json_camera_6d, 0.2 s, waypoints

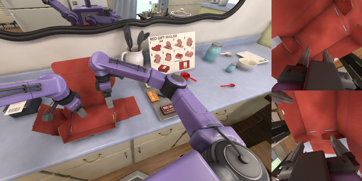R -144 52 573, 8 84 54, -30 -50 81, 94. L -279 107 519, 2 61 79, 88 37 -30, 45. Base. Camera 553, 0 -69 -72
{"right": {"position": [-0.144, 0.052, 0.573], "rotation": [-0.952, 0.222, -0.211, -0.297, -0.500, 0.814], "gripper": 0.094}, "left": {"position": [-0.279, 0.107, 0.519], "rotation": [0.473, -0.703, 0.531, 0.881, 0.367, -0.299], "gripper": 0.045}, "base": [0.000, 0.000, 0.000]}

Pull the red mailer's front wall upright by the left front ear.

{"right": {"position": [-0.144, 0.054, 0.575], "rotation": [-0.952, 0.222, -0.210, -0.295, -0.490, 0.820], "gripper": 0.094}, "left": {"position": [-0.291, 0.114, 0.490], "rotation": [0.275, -0.782, 0.560, 0.961, 0.222, -0.162], "gripper": 0.043}, "base": [0.000, 0.000, 0.000]}
